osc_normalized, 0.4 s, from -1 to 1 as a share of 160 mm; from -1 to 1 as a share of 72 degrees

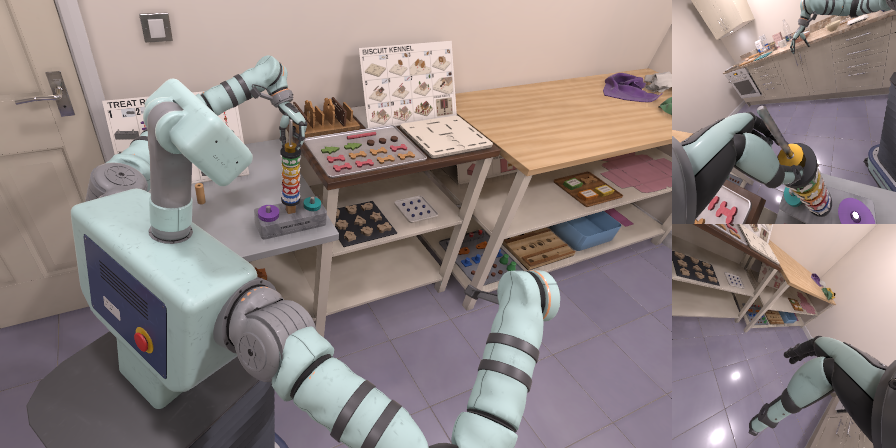R 430 -499 268, 0 0 -100, 100 0 0, 81, tips 13 -10 103, 18 89 104, 3 90 105. L 579 205 292, -35 -13 -93, -30 95 -3, 16, tips 13 -19 104, 13 -59 105, 5 -37 53. Base. Camera -212 -526 942, 62 43 -65, 62 -78 8

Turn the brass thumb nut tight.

[0.000, 0.000, 0.000, 0.000, 0.000, 0.000, -1.00, 0.000, 0.000, 0.000, 0.000, 0.000, 0.000, 0.000, 0.000, 0.000, -0.001, 0.006, -0.002, 0.003, 0.002, 0.398, 0.56, 0.004, 0.068, 0.012, -0.008, -0.070, 0.015, 0.000, 0.000, 0.005, 0.000, 0.000, 0.000]
